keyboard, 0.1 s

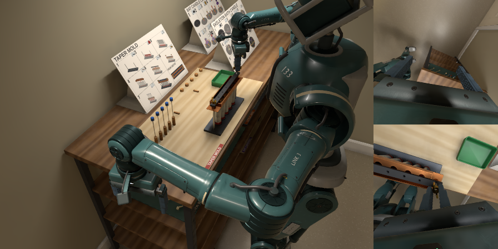R 191 687 1199, -1 100 0, -2 0 100, 16. L -148 634 451, 0 100 0, -95 0 31, 110. Base. Camera 1742, -4 65 76, 100 5 0

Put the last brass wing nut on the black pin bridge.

R> f3 x8
